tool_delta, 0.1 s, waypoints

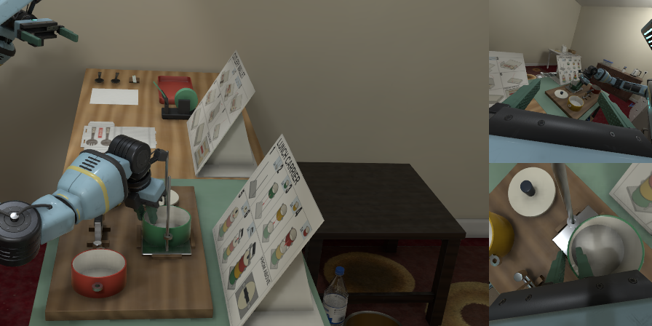R -166 815 1488, 16 91 37, 92 0 -40, 22. L -479 532 1944, 75 7 -66, -66 -5 -75, 110. Base. Camera 883, 3 41 91, 100 -8 0

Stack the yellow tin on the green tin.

R513495472499501500500 B500500500
